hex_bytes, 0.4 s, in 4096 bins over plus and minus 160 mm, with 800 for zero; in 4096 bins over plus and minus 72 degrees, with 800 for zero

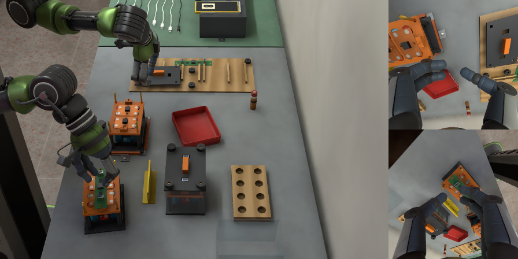R -215 831 730, 0 100 0, -86 0 51, 23, tips 0 -20 145, 12 19 147, -12 20 147. L -137 885 1149, 1 100 -1, 31 1 95, 23, tips 0 21 129, 12 -19 131, -12 -20 131. Base. Camera 1004, 0 69 73, 100 0 0

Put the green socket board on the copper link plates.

7FF7FC802800800800D1280080080080080080080080080045DB218D785C6B6425CFF800800800800800800800800800800800800
